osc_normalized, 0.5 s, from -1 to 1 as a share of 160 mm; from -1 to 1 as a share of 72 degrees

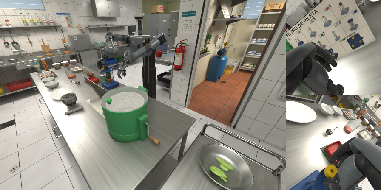R 641 -20 240, -1 0 -100, 42 -91 -1, 35, tips 17 21 123, 26 73 125, 6 72 124, -13 40 66. L 574 252 196, 0 -1 -100, -99 -17 0, 43, tips 16 -17 123, 26 -77 125, 6 -77 125, -13 -40 66. Base. Camera 1234 1223 656, -60 -61 -51, -70 71 -3

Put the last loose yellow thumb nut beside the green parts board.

[0.002, 0.004, -0.001, 0.000, 0.000, 0.000, 0.45, 0.000, 0.022, -0.002, 0.000, -0.030, 0.001, 0.000, -0.030, -0.001, 0.000, 0.000, 0.000, -0.003, 0.000, -0.002, 0.000, 0.000, 0.000, 0.10, 0.000, 0.000, 0.000, 0.000, 0.000, 0.000, 0.000, 0.000, 0.000, 0.000, 0.000, 0.000, 0.000, 0.000, 0.000]
